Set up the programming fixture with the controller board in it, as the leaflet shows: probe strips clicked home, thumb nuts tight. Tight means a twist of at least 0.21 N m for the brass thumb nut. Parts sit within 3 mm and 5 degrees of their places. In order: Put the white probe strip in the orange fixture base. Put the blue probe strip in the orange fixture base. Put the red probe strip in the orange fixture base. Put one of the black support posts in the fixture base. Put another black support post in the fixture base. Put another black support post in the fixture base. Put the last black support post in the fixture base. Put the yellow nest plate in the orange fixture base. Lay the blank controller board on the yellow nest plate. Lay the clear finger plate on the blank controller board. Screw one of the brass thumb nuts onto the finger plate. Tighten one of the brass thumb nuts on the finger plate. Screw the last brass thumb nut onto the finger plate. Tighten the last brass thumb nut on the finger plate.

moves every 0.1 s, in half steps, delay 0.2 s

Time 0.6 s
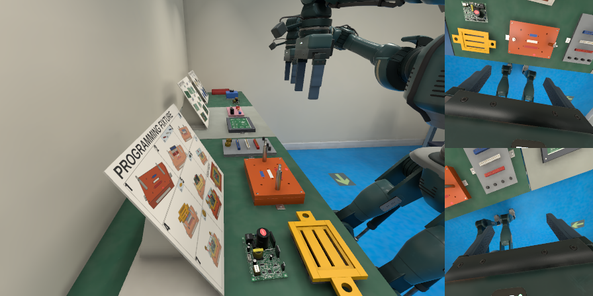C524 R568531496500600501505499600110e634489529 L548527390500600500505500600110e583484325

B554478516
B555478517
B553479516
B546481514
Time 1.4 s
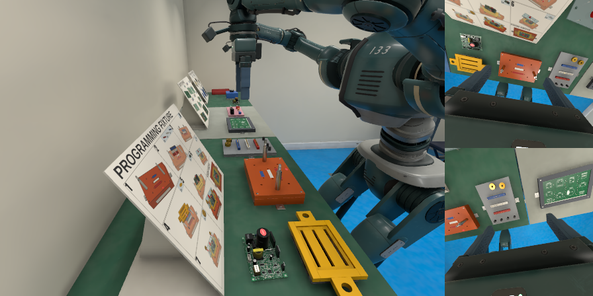C524 R521532504500600501496499600110e585489543 L510528397501600500497501600110e552484335

hold
hold
hold
hold
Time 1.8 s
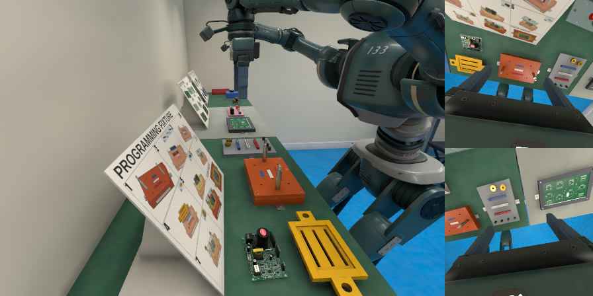C524 R521531503500600501497499600110e585489542 L511528397500600500497500600110e551484335

hold
R503518486500516500460 L512510478500488500500
R503540469500534500460 L523522455500476500500
R506560455500552500460 L534532431500466500500
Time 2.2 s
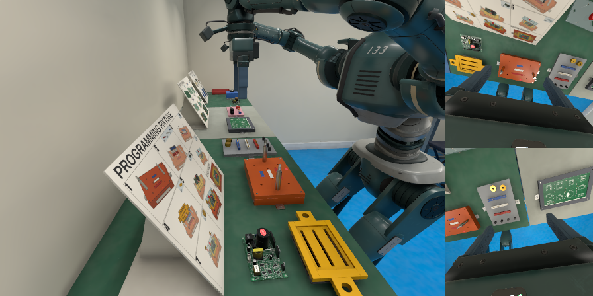C524 R521533503500600501501499600108e584489542 L512528395500600499494501600110e552484333

R508572448500564500460 L541538419500458500500
R508582445499570499460e473514492 L547542413500452500500
R507584446500570500460 L547542413500454500500
R508588451500572500460 L545544414501454499500e561524422
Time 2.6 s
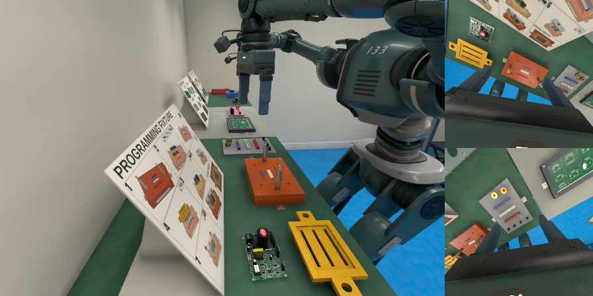C524 R522546493500600501538499592076e581490541 L519535381500600500468500595110e558487320

R508590453500572500461e463522485 L544548413500452497500e565524426
R506590461499570501500e465534490 L542548414499454499500
R505592468499570501500e465528484 L544550416500454500500
R503594475500572500500e465534484 L544552419500454500500
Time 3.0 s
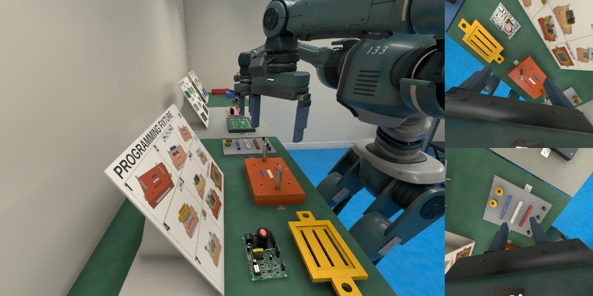C524 R524565483500600502580499560040e573493538 L529545362500600500437500578110e571492303

R502590482500568500500e469548488 L542554417499454499500
R499576490499552501500 L541558421499454499500
R500556497499534501500 L541564424499454499500
R501528499500516500500 L539568426500454500500
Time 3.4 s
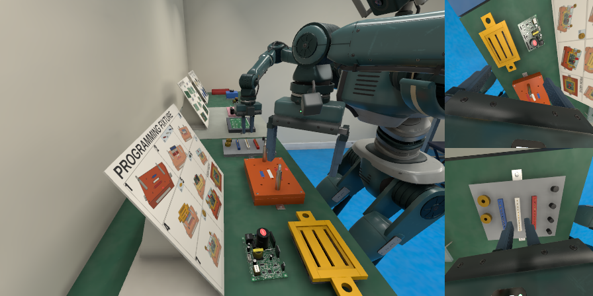C524 R524587477500600501599500511023e564504534 L540558342500600500412500547110e592503288

L535572430500454500500
L531584440499452499500
L523586452497456500500
L516576471499466501500
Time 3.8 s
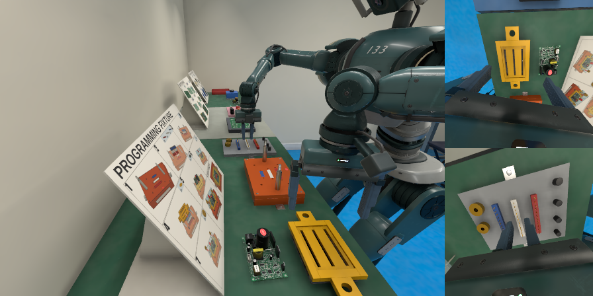C524 R525591477500600501600500504023e564505534 L548575328501600500401501514110e608512284

L507556487500478500500
L501532496500488500500
L500510500
hold
